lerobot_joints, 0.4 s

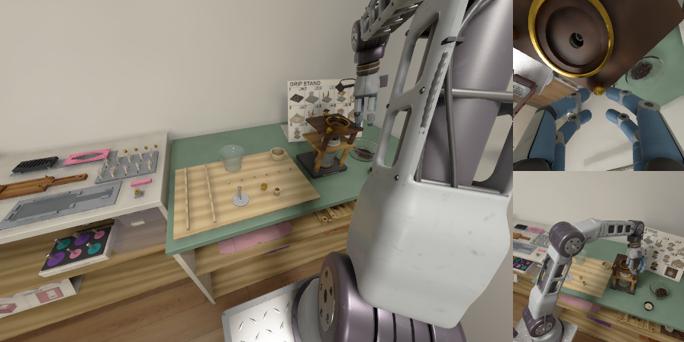R joints 33 26 86 -19 74 23, 732 -375 1037, -25 -21 -95, 64 -77 0, 23, tips 18 -20 147, 18 19 147, -18 19 147, -18 -19 146. Torso joints 336. Head -18 43. Camera 315 164 1313, 70 -23 -68, -31 -95 0
{"j1.pos": 33.4, "j2.pos": 26.2, "j3.pos": 86.0, "j4.pos": -18.9, "j5.pos": 74.3, "j6.pos": 22.9, "grip.pos": 18, "thumb_x.pos": 18.4, "thumb_y.pos": -19.6, "thumb_z.pos": 147.0, "index_x.pos": 18.4, "index_y.pos": 19.1, "index_z.pos": 147.0, "middle_x.pos": -18.4, "middle_y.pos": 18.6, "middle_z.pos": 146.8, "ring_x.pos": -18.4, "ring_y.pos": -18.7, "ring_z.pos": 146.4, "t1.pos": 335.8, "pan.pos": -18.1, "tilt.pos": 42.7}

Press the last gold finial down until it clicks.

{"j1.pos": 33.4, "j2.pos": 25.8, "j3.pos": 84.7, "j4.pos": -18.8, "j5.pos": 75.9, "j6.pos": 22.4, "grip.pos": 18, "thumb_x.pos": 18.4, "thumb_y.pos": -19.7, "thumb_z.pos": 146.9, "index_x.pos": 18.4, "index_y.pos": 19.5, "index_z.pos": 147.0, "middle_x.pos": -18.4, "middle_y.pos": 18.3, "middle_z.pos": 146.5, "ring_x.pos": -18.4, "ring_y.pos": -18.1, "ring_z.pos": 146.6, "t1.pos": 335.8, "pan.pos": -18.3, "tilt.pos": 42.6}
